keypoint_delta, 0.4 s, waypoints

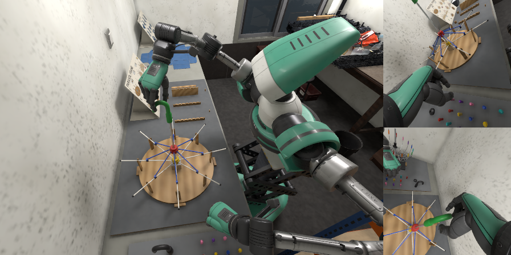R -118 393 485, -1 100 1, -51 0 -86, 24, tips 15 20 124, 15 75 125, 6 43 74, -10 40 66, -22 39 60. L 85 653 184, 0 100 0, 67 0 -74, 4, tips 15 -33 125, 15 -61 126, 7 -44 74, -10 -40 66, -21 -39 60. Base. Camera 826, -1 73 69, 100 2 0

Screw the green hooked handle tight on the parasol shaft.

R501477503501500500501500500t500500500i500499500m500500500r500500500l500500500 L500500500497500504503500497t500500500i500500500m500500499r500500500l500500500 B500500500
